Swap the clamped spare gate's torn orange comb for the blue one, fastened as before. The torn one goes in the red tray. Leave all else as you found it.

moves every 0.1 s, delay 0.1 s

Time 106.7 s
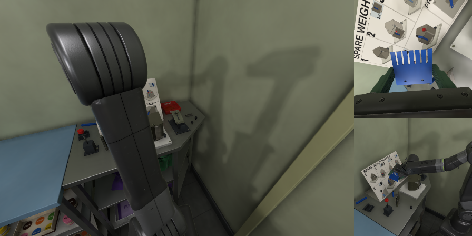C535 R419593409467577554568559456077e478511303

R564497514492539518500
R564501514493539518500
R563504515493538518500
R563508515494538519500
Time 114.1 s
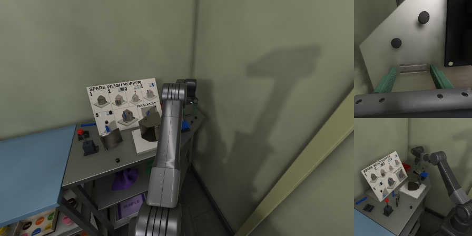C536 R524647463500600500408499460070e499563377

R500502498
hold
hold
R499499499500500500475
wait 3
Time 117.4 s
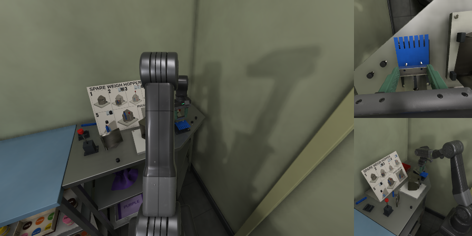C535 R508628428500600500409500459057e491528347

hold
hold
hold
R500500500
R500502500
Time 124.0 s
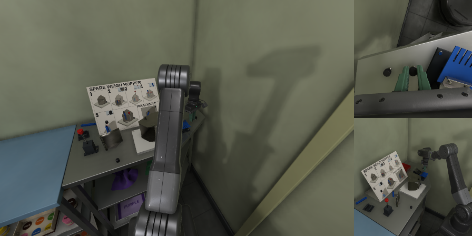C536 R527638437500600500439500421016e500540358

R493471496500458500500
R489476494500457500500
R485483491500457500500
R480490488500458500500
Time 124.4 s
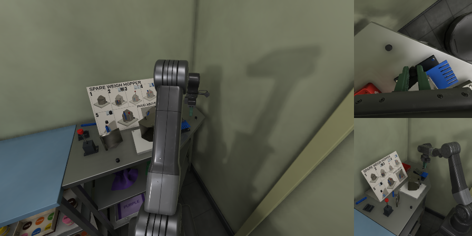C536 R523627436500600500499500400016e498535353

R475496486500458500500
R473498485500457500500
R473499485500457501500
R475500486500458501500
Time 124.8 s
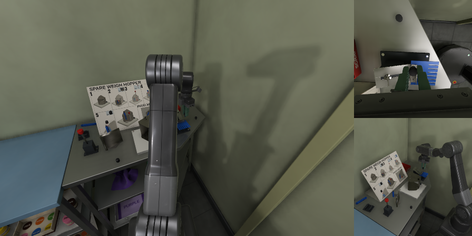C537 R513627430500600500559499419016e492533347

R477503487501460500500
R483507490501466500500
R489510493500474500500
R495509497500485500500
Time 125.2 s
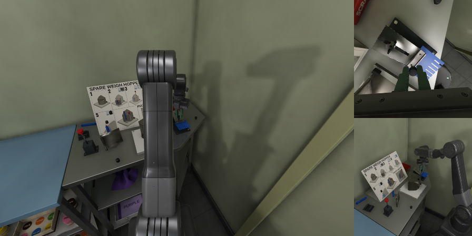C537 R504629425500600500594500465016e488530343

R498507498500494500500
hold
R500500499
R500499499500500500500
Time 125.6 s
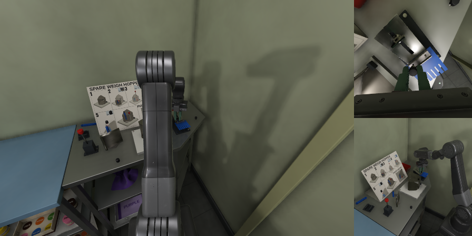C536 R503629425500600500598500480016e489528344

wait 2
R500500500
R500502500
R500504500
R500505499
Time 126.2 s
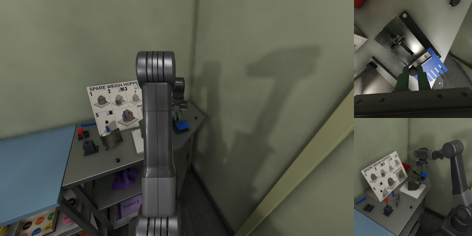C537 R502633424500600500598500479016e487531344

R500505499
R500503499
R500501499
hold
hold
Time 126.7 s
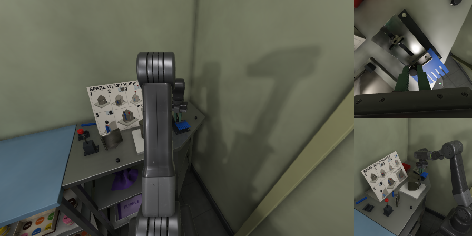C537 R502634424500600500598500479016e488531345

R500501499500512500500
R500501499500526500500
R500501499500541500500
R500501499500554500500
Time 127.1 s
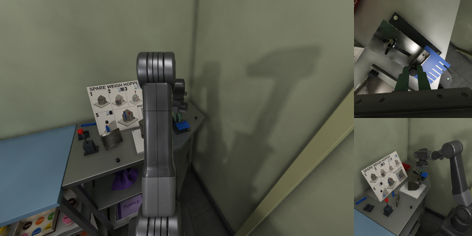C537 R503634424500600500589500454016e488531345

R499501500500559500500
R499501500500560500500
R499501500500560500500
R499501500500561500500
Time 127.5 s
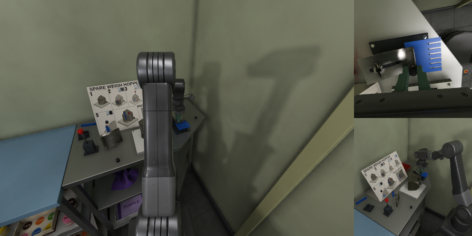C537 R503634424500600499522499403016e487531345

R499501500500561500500
R499501501500560500500
R499501501500560500500
R499501501501560500500
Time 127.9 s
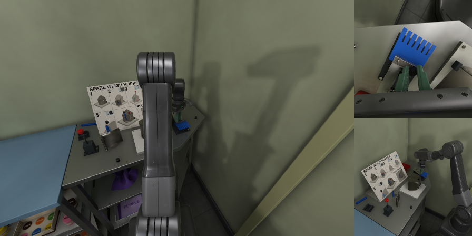C535 R503631426500600499439499421016e489528347

R499501501501561500500
R499501502501561500500
R500501502501560500500
R500501502501560500500
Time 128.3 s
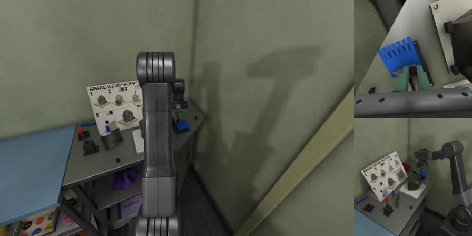C535 R503631426500600499400500499016e489528347

R500501502500560500500
R500501502500560500500
R501501502501561499500
R501501501501561499500
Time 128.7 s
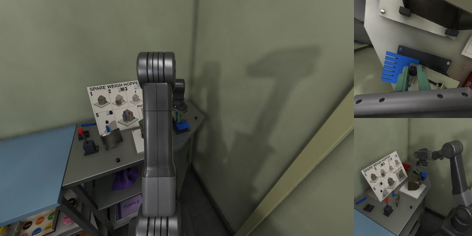C535 R503631426499600499436500577016e490528347

R501501501500560499500
R501501501500560500500
R501501501500561500500
R501501501500561500500
